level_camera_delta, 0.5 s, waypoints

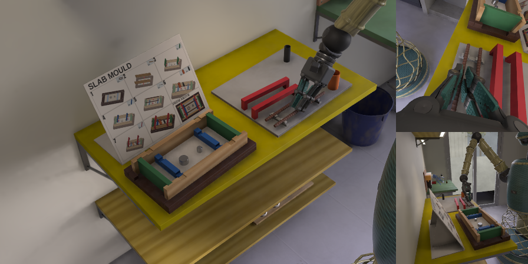R 246 1094 1286, -51 75 -43, -65 0 76, 10. Base. Camera 1141, -5 68 73, 100 7 0

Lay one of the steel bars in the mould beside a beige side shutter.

R495472496500500500490 B500500500
